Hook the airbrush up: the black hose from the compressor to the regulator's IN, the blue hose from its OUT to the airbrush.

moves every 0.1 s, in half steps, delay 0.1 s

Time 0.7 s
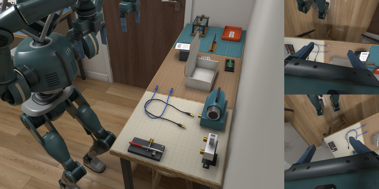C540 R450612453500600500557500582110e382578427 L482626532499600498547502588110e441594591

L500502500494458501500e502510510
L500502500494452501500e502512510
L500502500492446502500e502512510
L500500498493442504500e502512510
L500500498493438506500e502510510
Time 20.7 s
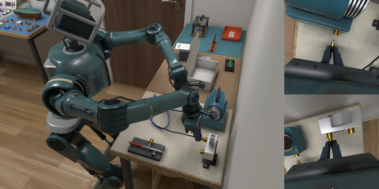C540 R550691408526596490464500407012e475621373 L547698450526596490463500407011e511634527

R500500500500500500500
hold
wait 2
R498500500500500500515
hold
hold
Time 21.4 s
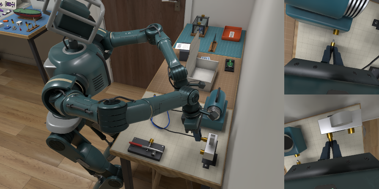C540 R550691408526596490464500407015e475621373 L546698450526596490463500407011e511634527

hold
R500498500
R494484501500500502500
R487464505500498502474
R493440516500486500500
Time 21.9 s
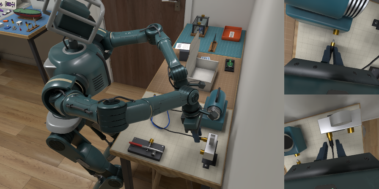C540 R550690408525596490464500407027e475621372 L546698450526596490463500407011e511634527

R506426529501468496500
R527428541502446491500
R543444548504430489500
R550464550504422489500
R550480552506420490500
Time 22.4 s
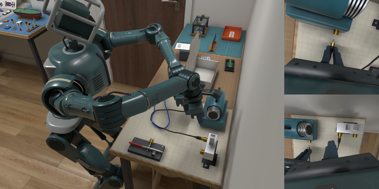C540 R554673417532595502500502400000e474618373 L546698450526596490463500407011e511634527

R550490550508420490500
R548498549510420492500
R545500547510420492500
R541500548511420494500
R538510545509430496500
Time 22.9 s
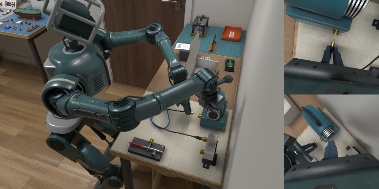C540 R566670430527591532567507426000e484628381 L546698450526596490463500407011e511634527

R533522540507446496500
R522532528505468497500 L505504497
R510536516 L513508493500502502500
R499534506 L514508491
R495528503 L514504491
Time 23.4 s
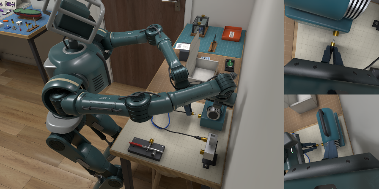C540 R573677440512588546591509459000e493636397 L548699449525596490463500407011e511635526

R492530502 L517500492499500496500
R490540502 L523498491499500494500
R488544503 L526496490496500493500
R488546503 L532496489496500491500
R487546505 L540496485494500489500
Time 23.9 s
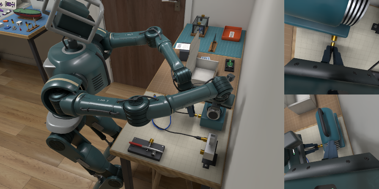C540 R573678440517587547591505458000e492637393 L551700448526596490463500407011e511636523

R485546505 L546496484494500489500
L542494485
hold
L536492488
hold
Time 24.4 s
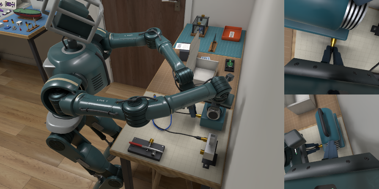C540 R573678440518586547590504457000e492637392 L552700447526596490462501407012e510637521

R487538505 L526492490494500491500
R489528505 L515494495497500495500
R492522502 L504496499498500498500
R494516501 L495498503498500500500
L493500504498500502500
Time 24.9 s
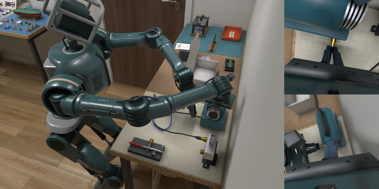C540 R573678440516587547591506458000e492637393 L552700447526596490462500407011e511637522

R494514499
hold
hold
L500500500500500500500
hold
hold
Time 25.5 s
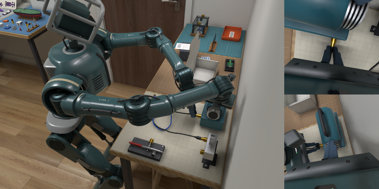C540 R573678440514587547591507459000e493637394 L552700447526596489462499408011e511637523

hold
L500500500
hold
hold
hold
L500500500500500500515
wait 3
R494512499499498504530 L500498500500500500504
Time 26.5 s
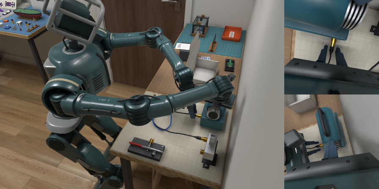C540 R573678440514587546591507459000e493637394 L552699447526596489462499408026e511637523

R492494493 L493482504502498502500
R489472486 L482462510502496502500
R481448490496498501500 L466444530500484502500
R470444503494496501500 L455436555500468500500
R459472527492492502500 L443450584500444500500
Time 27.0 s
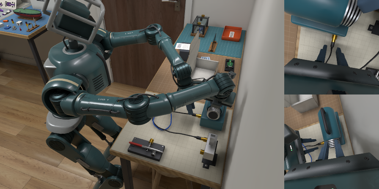C540 R571672438512588546591508460025e492634393 L548692450525596491467500406030e510632526

R448506550492490500500 L433472605500426500500
R442526562490488500500 L429484616500418502500
R440528564490488500500 L430486618500416502500
R447526559492488500500 L436488610500422502500
R452522551492490500500 L441490597500432502500e475472563
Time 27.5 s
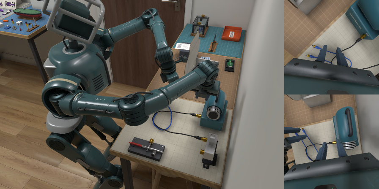C540 R557672451508592539595505468030e489631389 L532683476527596507529499404030e507620547

R465516536494492499500 L457492573502448502500e479480545
R475510524 L470494550502464502500e486490530
R488506513498498500500 L485500526500482502500
hold
hold
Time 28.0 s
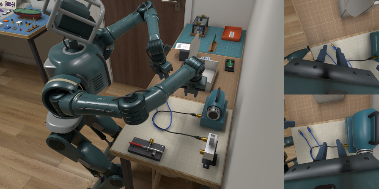C540 R548676459507593535596503473030e489630389 L522681493521596517565499424030e502616558

hold
hold
B498497503
B493491509
B488484517
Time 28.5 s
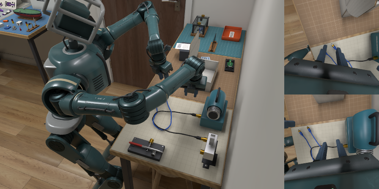C540 R548676460506594535596503474030e489630389 L521682494520596517566500425030e502616558

B483477524
B479472529
L500500500502498500500 B476468533
B475466535
L500500498500500500500 B474465536
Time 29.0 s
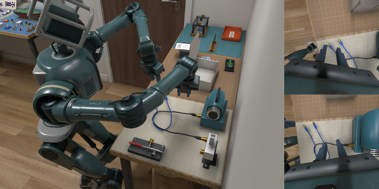C540 R539676460503594535598503483030e486630385 L509682492519596520573500431030e484616554

B474465536
B476467534
B479471531
L500500502 B482476526
L500500502 B486481519
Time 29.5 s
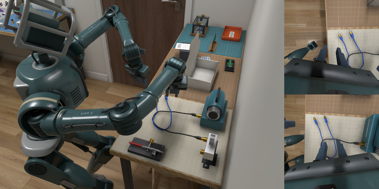C540 R525676460499594535600503495030e483630378 L492682487516596522581500441030e459616546

B491488512
B496495506
hold
hold
hold
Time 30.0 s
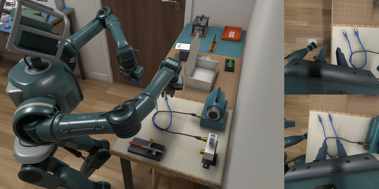C540 R521676459497594535600503500030e482630376 L486682485515596522583500445030e451616542

hold
hold
R501504514498498500500 L507498515500486500500
R504510528498496498500 L514494534500470500500
R506516546495492497500 L522492555500454500500
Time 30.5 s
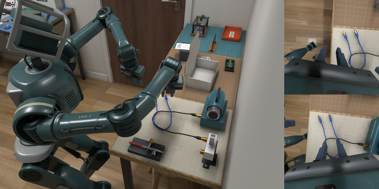C540 R521677461497594535600503500030e483630377 L488681487514596524587500450030e451616543

R508520558493490497500 L529490567500440500500
R509524570491490498500 L535488576500430500500
R510530574491490496500 L536492580500428500500
R508546564495492495500 L525518566502446500500
R504558546 L510544547502468500500
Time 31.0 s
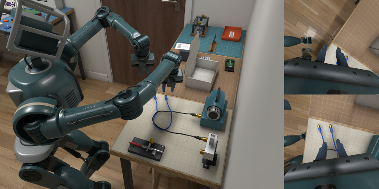C540 R523683478497596528600501509030e484633397 L496679506499596527600500506030e448618548

R502554526 L504548528500486500500
R499540515500500500500 L501538514
R499520506 L499522504
hold
L500500500
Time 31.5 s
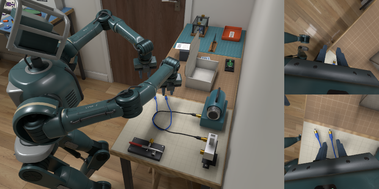C540 R524694483497596528600500510030e484639405 L496689511496596527599500515030e448623551

hold
hold
R499516506496500499500
R497532513492502500493
R496546517490504500500
R496550517491504498500
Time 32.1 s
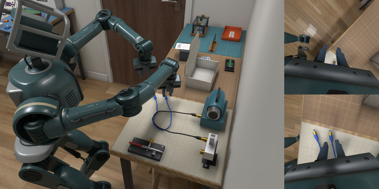C540 R523698485497597524600500509023e483640408 L496689511496596527599500515030e448623551

R497546515
R500532508
R501516504498500500500
hold
R498500500500500500500
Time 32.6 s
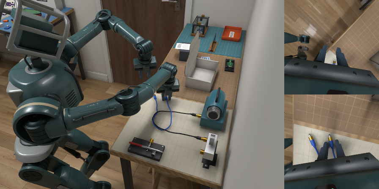C540 R523707488498598520600500508023e482645414 L496689511496596527599500515030e448623551

R500500500502500500477
hold
R500500500
hold
hold
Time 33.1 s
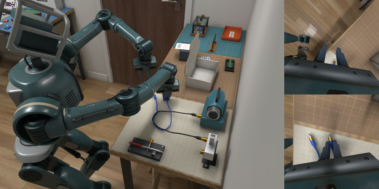C540 R523707488499598521600500508012e482645414 L496689511496596527599500515030e448623551

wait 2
R500480492498506500500
R502458483500512500500
R503438469500522500500
R504430452500534500500 L502500498
R507436427502550500500 L506502489
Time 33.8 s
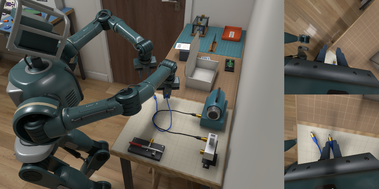C540 R523699484501598521600500499012e483640409 L496689511496596527599500515030e448623551

R510452404502564500500e502444397 L511504475
R511468389502574500500e493448393 L516508462
R511476383502578500500e485456395 L521510455e530496459
R510482379502580500500e480466400 L524510450
R510486377502580500500e474468409 L525510447502502500500
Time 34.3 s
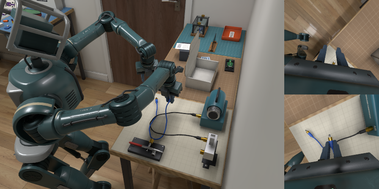C540 R526687459514597519582499443012e482626382 L500690504496596527599500515030e453623545

R508492377502580500500e470472419 L525512445
R508496379502580498500 L523512446
R516504369497584497500 L522510452
R522510356495584497500 L521510456
R522516346491584498500 L517506464
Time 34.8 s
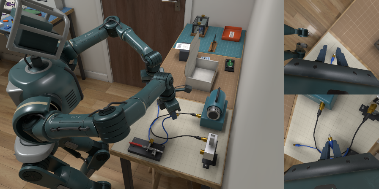C540 R527684431524597510525503403012e475620361 L506693491496596528599500514030e460625532

R521520344490582500500 L510504473
R525518392498560498500e486504472
R537520426496538499500e498508490 L500502500
R539522446496520501500e507512503 L500500500
R533516474
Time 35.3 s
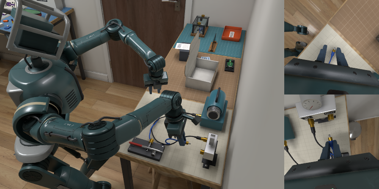C540 R534689399525596491465500406012e469621350 L508694485496596528599500514030e463626527

R519506494
R505502497
hold
hold
hold
hold
